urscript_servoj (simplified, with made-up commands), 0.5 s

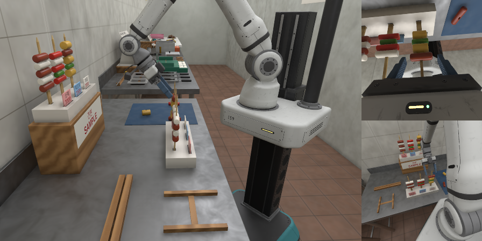R joints 41 30 111 -1 77 -1, 327 -238 187, -48 38 -79, -63 -78 0, 74. Torso joints 532. Base. Camera 908 454 451, -63 -67 -39, -73 68 1
servoj([0.7120, 0.5243, 1.9368, -0.0260, 1.3476, -0.0191])
rq_move(83)
set_torso([0.532])
set_base([0.000, 0.000, 0.0000])

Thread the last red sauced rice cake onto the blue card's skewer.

servoj([0.7086, 0.6036, 1.7822, -0.1974, 1.4022, -0.2152])
set_base([0.000, 0.000, 0.0001])
